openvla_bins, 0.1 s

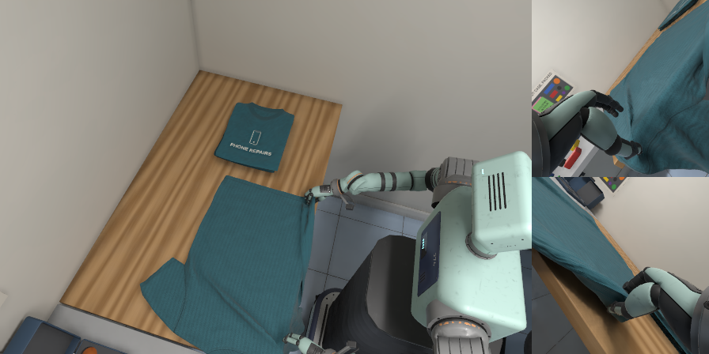R 168 96 1424, -39 50 77, -92 -24 -31, 0, tips 13 29 105, 18 41 105, 4 41 106. L 94 512 1111, -37 38 85, 79 61 7, 59, tips 13 -4 104, 18 -75 105, 4 -75 105. Base. Camera 2061, 5 -55 -83

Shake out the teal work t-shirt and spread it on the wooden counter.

128 128 128 128 128 128 0 128 128 128 128 128 128 128 128 128 130 129 124 123 133 124 193 128 129 128 128 128 128 128 128 128 128 128 128
